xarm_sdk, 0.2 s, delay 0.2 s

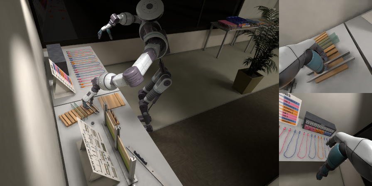R 562 -407 351, 0 0 -100, 100 0 0, 119, tips 21 -14 152, 30 130 154, 6 130 155. L 633 458 41, -3 -4 -100, -74 -67 5, 12, tips 21 -42 153, 30 -74 155, 6 -75 154. Base. Camera 309 1618 1150, -9 -77 -63, -100 5 8
right.set_servo_cartesian([561.7, -406.7, 350.8, 179.9, 0.0, 90.0])
right.set_gripper_position(850)
right.move_thumb(21.3, -13.5, 151.9)
right.move_index(29.9, 129.6, 153.6)
right.move_middle(5.7, 130.3, 154.5)
left.set_servo_cartesian([633.1, 458.0, 40.8, 177.4, -0.7, -47.9])
left.set_gripper_position(87)
left.move_thumb(21.2, -41.8, 152.9)
left.move_index(29.8, -73.9, 154.5)
left.move_middle(5.7, -74.9, 154.3)
base.move(0.0, 0.0, 0.0)

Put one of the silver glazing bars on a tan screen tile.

right.set_servo_cartesian([561.9, -406.6, 350.9, 180.0, 0.0, 90.0])
right.move_thumb(21.3, -13.4, 152.0)
right.move_index(30.0, 129.5, 153.6)
right.move_middle(5.7, 130.2, 154.5)
left.set_servo_cartesian([632.3, 458.0, 39.0, 177.2, -0.5, -47.9])
left.set_gripper_position(20)
left.move_thumb(21.2, -45.8, 152.9)
left.move_index(29.4, -68.9, 154.5)
left.move_middle(5.7, -69.9, 154.3)
base.move(0.0, 0.1, 0.0)
